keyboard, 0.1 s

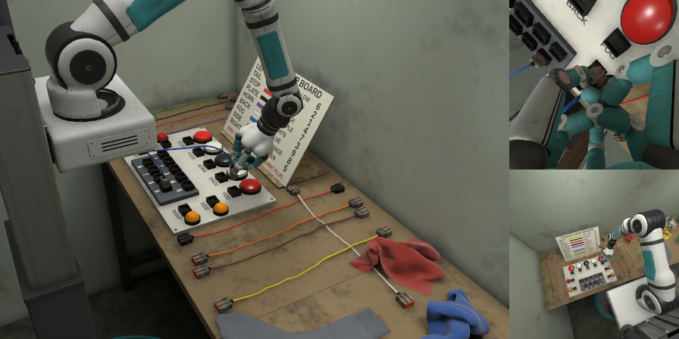R -45 778 1230, -53 85 6, 23 21 -95, 15, tips 0 -20 151, 25 -8 108, -5 -6 133, -6 17 144, 20 7 93. Base. Camera 894, 0 54 84, 100 -1 0

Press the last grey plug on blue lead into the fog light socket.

> f7 w7 k1 q5 j1 x15
